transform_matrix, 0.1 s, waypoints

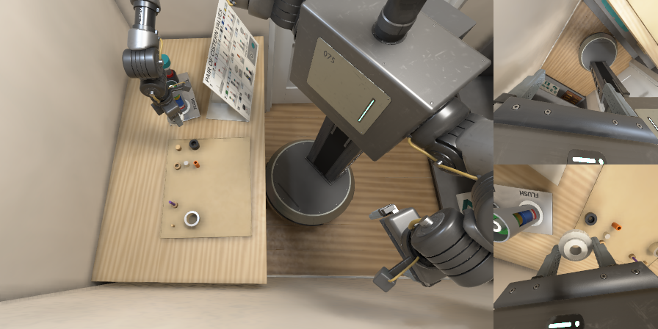R 471 -396 190, 0 0 -100, -1 100 0, 58. L 304 317 470, -11 0 -99, -23 -97 3, 110. Base. Camera 530 178 1045, -17 -29 -94, -79 62 -5
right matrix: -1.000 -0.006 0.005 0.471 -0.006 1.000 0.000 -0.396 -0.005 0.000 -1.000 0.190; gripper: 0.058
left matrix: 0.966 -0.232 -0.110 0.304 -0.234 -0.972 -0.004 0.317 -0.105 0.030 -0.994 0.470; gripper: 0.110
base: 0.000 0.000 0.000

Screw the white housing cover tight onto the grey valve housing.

right matrix: -0.960 -0.281 0.001 0.447 -0.281 0.960 -0.007 -0.447 0.001 -0.006 -1.000 0.199; gripper: 0.047
left matrix: 0.969 -0.225 -0.106 0.304 -0.227 -0.974 -0.005 0.317 -0.102 0.029 -0.994 0.470
